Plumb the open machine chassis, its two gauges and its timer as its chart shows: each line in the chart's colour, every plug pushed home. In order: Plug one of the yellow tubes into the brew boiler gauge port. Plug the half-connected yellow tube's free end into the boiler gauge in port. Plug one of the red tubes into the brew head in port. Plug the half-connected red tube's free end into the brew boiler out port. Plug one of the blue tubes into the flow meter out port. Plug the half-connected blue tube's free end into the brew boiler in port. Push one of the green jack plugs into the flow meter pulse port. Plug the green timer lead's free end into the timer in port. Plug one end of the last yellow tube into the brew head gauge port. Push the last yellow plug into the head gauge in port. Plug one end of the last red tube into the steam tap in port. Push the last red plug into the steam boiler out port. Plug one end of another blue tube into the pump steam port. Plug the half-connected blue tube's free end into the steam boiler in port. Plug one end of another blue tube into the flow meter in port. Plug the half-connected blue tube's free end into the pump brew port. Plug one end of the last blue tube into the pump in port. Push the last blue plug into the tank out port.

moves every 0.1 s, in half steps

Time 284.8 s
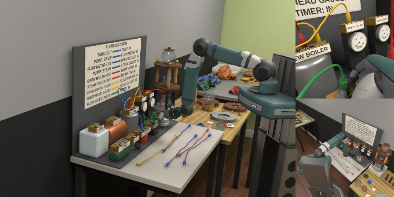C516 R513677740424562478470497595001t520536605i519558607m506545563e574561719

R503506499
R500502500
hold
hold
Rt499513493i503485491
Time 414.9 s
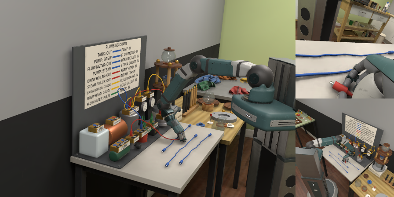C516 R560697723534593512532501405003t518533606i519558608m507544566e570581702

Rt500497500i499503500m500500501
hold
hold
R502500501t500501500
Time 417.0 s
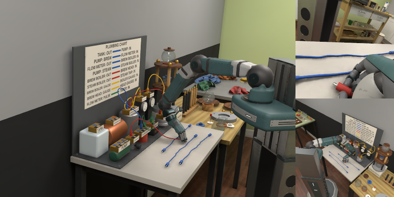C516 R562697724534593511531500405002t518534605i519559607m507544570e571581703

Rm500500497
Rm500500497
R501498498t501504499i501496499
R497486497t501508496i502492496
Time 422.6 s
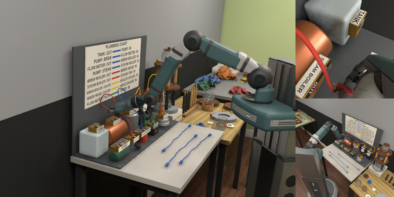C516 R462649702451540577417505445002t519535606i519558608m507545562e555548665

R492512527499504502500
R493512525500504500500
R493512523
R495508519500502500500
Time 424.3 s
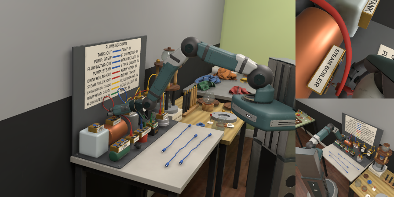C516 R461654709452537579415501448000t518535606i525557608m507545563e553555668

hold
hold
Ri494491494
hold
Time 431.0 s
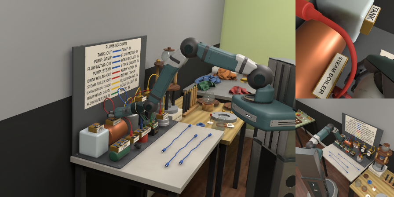C516 R463656705451537579416501446014t517527606i517568608m506543574e553556667

R535486475500498500500
R550484476
R559482475
R558482477
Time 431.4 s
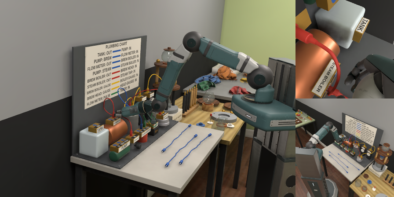C516 R473653700450537578416501445014t517527606i517568608m506543574e555549665

R548486482500500500500
R534490489
R519494494
R509498499
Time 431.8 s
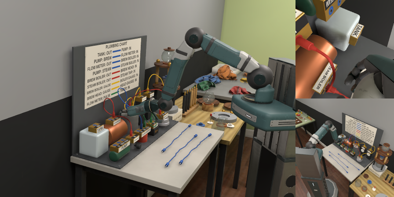C516 R479651697449537578416501445014t517527606i517568608m506543574e557544665

hold
hold
hold
R515498495496502499500
R532496489490502498500
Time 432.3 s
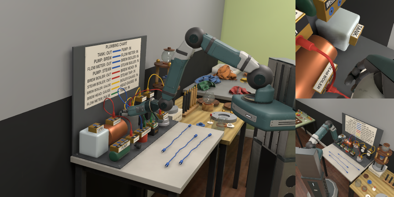C516 R481651697450538578416501446014t517527606i517568608m506543574e557543664

R555492478484506498500
R576492474475508497500
R591496470464514495500
R595504470455520494500
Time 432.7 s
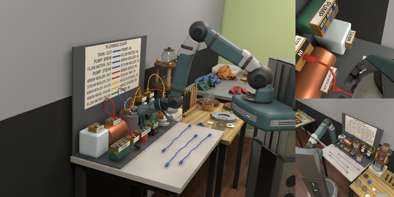C516 R495650691455552573413494451014t517527606i517568608m506543574e561535663

R590514472451524494500
R582522476449528493500
R569530481449530493500
R563534487450532492500
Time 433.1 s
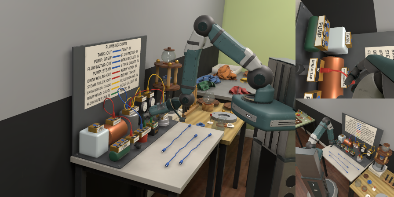C516 R513655685470577556405483472014t517527606i517568608m506543574e565530663

R554540493452534492500
R549544495453536493500
R545552500453540493500
R540556507456542492500
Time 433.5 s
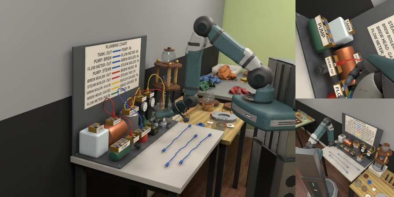C516 R524665683486593532401484504014t517527606i517568608m506543574e565531666

R536562514460542493500
R532566517462542494500
R527566514465540495500
R523564513472536496500
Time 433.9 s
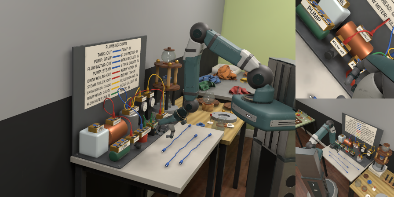C516 R531679684496600508407493536014t517527606i517568608m506543574e562540673

R517560511480528497500
R514556509486518497500
R507544505494510498500
R504530501498504499500
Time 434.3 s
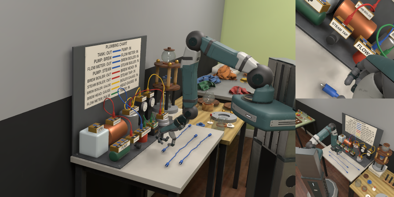C516 R534690686498600497413500550014t517527606i517568608m506543574e559550677

R501514503
hold
R500500500
hold
hold
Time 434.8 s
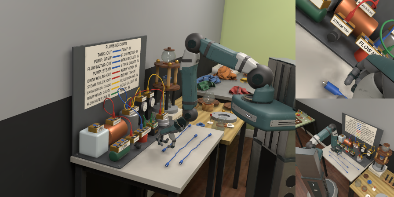C516 R534692686498600497413500550014t517527606i517568608m506543574e559552678

hold
R495504492500498500500
R491510484500494500500
R491516484
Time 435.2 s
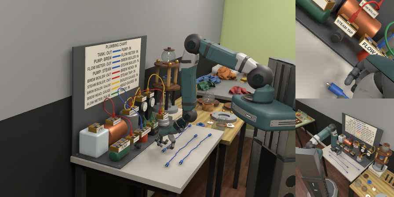C516 R533694684498600497412500548014t517527606i517568608m506543574e558552677

R494518489
R498518495500498500500
R499516497
R501510498
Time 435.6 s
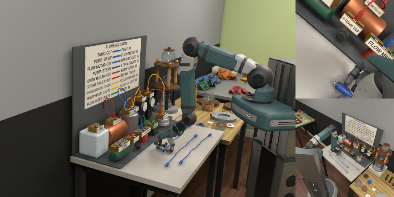C516 R532697683499600497412500547014t517527606i517568608m506543574e556556676

R500504500
hold
hold
Rt500504500i500495500
hold
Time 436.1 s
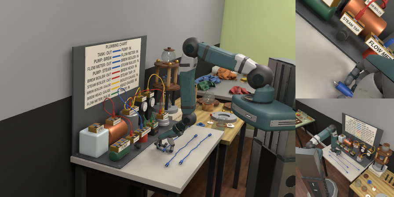C516 R532697683498600497412500547011t517529606i518565607m506543574e556557676

Rt500504500i500495500
Ri500495500
Rt500502500
Rt500498500i501495500
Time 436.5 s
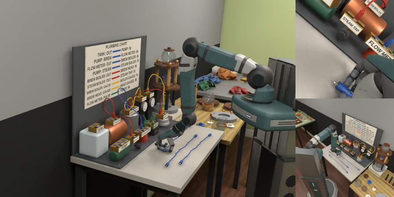C516 R532697683498600497412500547005t517532606i518560608m506543574e556557676

Rt500496500i501495500
hold
Ri500495500
Ri500495500
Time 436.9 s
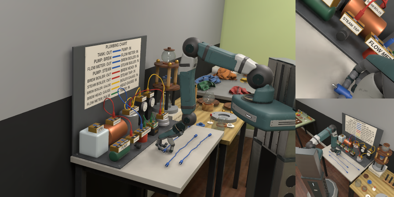C516 R532697683498600497412500547007t517528606i519555608m506543574e556557676

hold
Rt500502499i500500499
Rt500505498i500498498m500500498
Rt501507498i501496497m500500497
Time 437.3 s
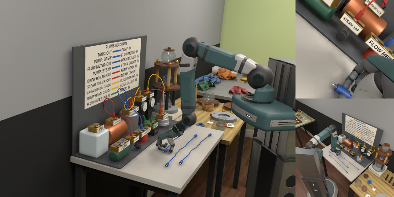C516 R532697683498600497412500547004t517530606i519555607m506543573e556557676

R500500500497504501500
R499500502497508503500t500503499m500500497
R500500504493514506500m500500497
R502502505488520508500m500500497
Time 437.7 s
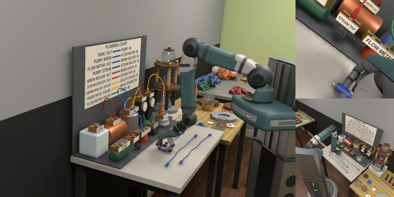C516 R532697683495600493415499553003t518532606i519556608m506543569e556557677

R504502506486526510500m500500497
R506502507482530513500
R506502507482532514500m500500497
R504504506484530515500
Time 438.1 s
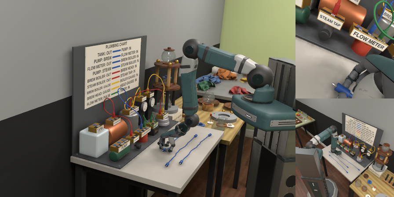C516 R533697684484597484429500570003t518532606i519556608m506543566e557559679

R504504506485528516500m500500497
R504504506489522513500
R505504504490516509500
R503504503493512508500m500501499
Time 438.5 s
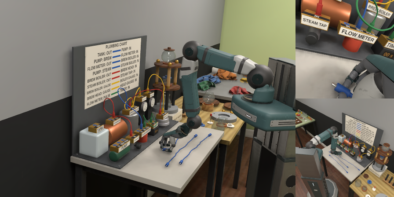C516 R533697685473594479439500580003t518532606i519556607m506543564e557561680

R502504501496508505500
hold
hold
R501488498t499504498i501492496
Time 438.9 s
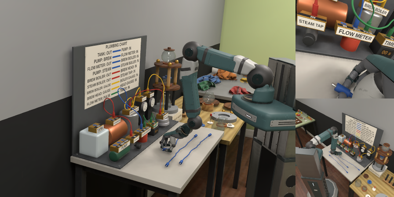C516 R533697685471593479441500581003t518532606i519556607m506544563e557562681

R500472496502496501500t500510495i503486492m500500501
R495460490506490500500t501517490i504481487
R493458480513482501500i504481486m500501500
R490462470519474501500t502519489i505478486
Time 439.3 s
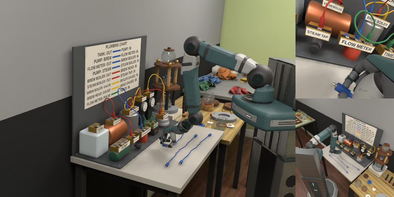C516 R532689682472595482434495575002t518534606i519555608m506545564e558555678

R488470463523466500500
R486476454530460501500i505478485
R483478449533456502500
R484480447535454503500
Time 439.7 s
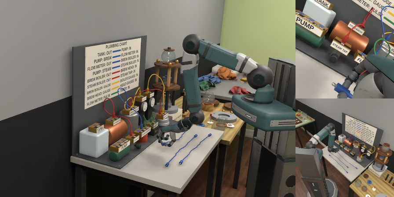C516 R529684674475597496416481551002t518533607i519555609m506545563e555552671

R485480445536454505500
R485480445536456505500
R485482443536456505500
R485482445538456508500
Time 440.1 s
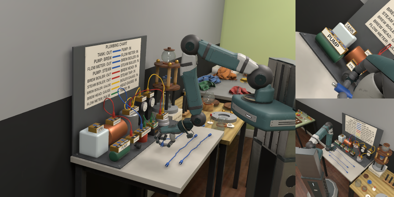C516 R526680664470595514406469515002t518533607i519555609m506545563e552552661

R485482445540458509500
R484480447540460509500
R483480449541460511500
R480482456543462512500
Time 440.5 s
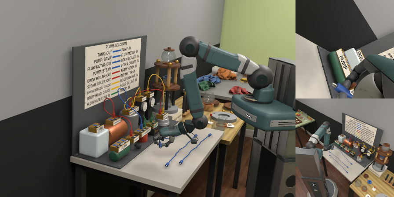C516 R522676654458585530410463477002t518533607i519555609m506545563e550553652

R477482464544466513500
R472480472547468516500
R467480479549472517500
R464480488549476517500
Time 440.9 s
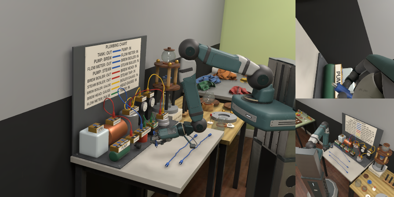C516 R515671649441567546422468446002t518533607i519555609m506545563e549555645

R458480497551478517500
R451480505553482518500
R444480511553486518500
R433482517549490517500
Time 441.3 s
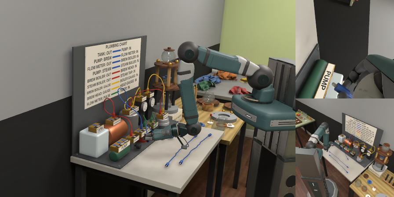C516 R504666651429539558432483428002t518533607i519555609m506545563e548558643

R424484525543494516500
R418490531530500511500
R418496535518504505500
R423498535508504501500
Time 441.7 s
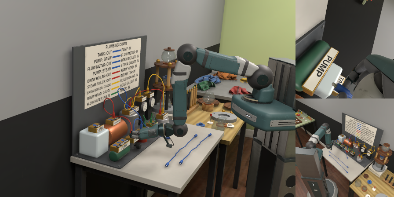C516 R487663658427522564433493426002t518533607i519555609m506545563e547561646

R428500530502504501500
R441502527500504500500
R455506522
R472510513498502499500
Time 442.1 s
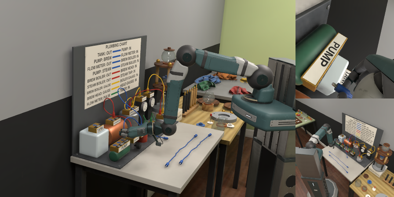C516 R476664664428522567431493428002t518533607i519555609m506545563e547563649

R483512506
R493510502
hold
hold
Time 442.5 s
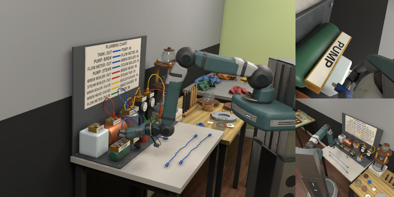C516 R475666664429522567431493428002t518533607i519555609m506545563e546565649

hold
hold
R500502500503500503500t502522486i506476480
R502504501507498505500t503525483i507474476
R503506499510498508500t503525482i507473475m500500499
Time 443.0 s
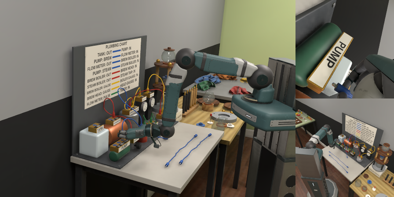C516 R475666664428518567431493428002t517534607i519555608m506545563e546566649

R503508499511498511500i507473476
R503508499509498510500t503525483
R503504499506500507500
R503502499503500503500
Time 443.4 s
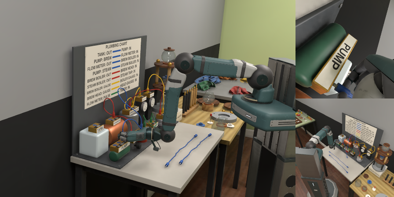C516 R475667664427510567432494427001t517534607i519555608m506545562e545571649

hold
hold
hold
R497502501499500504500
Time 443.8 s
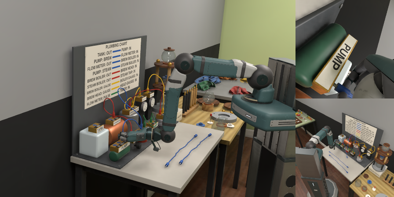C516 R475667664427510567432493427001t517534607i519555608m506545562e545572649

R497504501496500505500
R499508502
R502508501
R502510501
